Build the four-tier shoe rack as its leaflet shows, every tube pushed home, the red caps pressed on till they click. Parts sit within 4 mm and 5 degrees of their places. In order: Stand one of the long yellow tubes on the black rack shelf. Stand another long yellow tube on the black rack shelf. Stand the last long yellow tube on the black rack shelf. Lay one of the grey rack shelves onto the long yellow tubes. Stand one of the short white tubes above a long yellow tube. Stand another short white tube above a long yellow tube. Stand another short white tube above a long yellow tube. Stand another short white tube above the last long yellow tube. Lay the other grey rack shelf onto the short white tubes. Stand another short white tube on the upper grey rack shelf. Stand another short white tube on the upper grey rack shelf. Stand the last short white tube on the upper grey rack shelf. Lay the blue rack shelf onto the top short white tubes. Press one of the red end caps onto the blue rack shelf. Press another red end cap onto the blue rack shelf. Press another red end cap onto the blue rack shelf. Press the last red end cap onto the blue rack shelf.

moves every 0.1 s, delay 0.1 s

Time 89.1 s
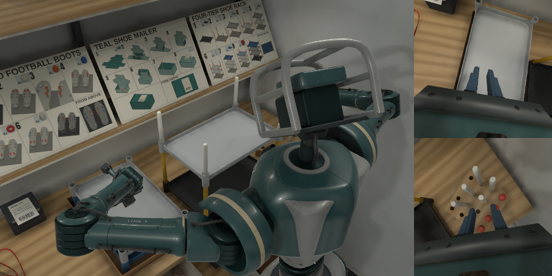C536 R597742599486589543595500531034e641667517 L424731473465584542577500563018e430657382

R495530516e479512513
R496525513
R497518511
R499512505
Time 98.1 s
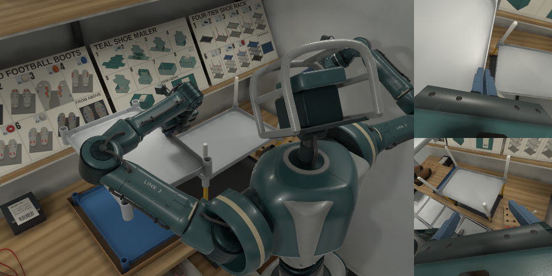C536 R582662549428567517523500597110e664662489 L470669489467584543582503558003e443628407

L536493514500517501500e509496516
R501501500 L538498515500518501500e510498518
L539499514500518501500
L538499513500518501500
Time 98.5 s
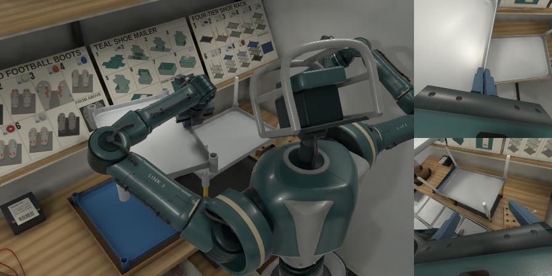C536 R583663549428567517523500597110e664662489 L486668495480584550594502534003e446627414

L536499513500519502500
L534499513500519502500
L533499512500518501500
L532499512500518501500
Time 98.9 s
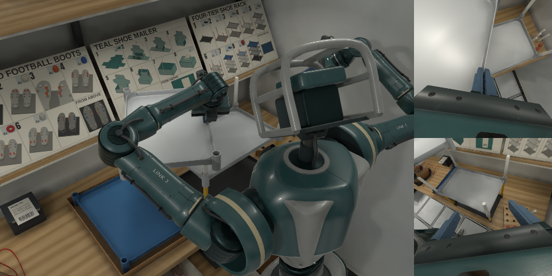C536 R583663549428567517523500597110e664662488 L502668501495584554600502507003e450629421

L530499511500518502500e511501515
L529499512501518501500e510502514
L527498512501518501500
L525499512501518501500
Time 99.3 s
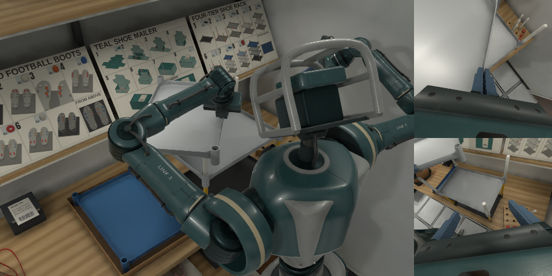C536 R583663549428567517523500597110e664662488 L514668506510584553598502478003e454632428

L524499513501518502500
L523499513501518502500
L522498514501518501500
L521498514501518501500
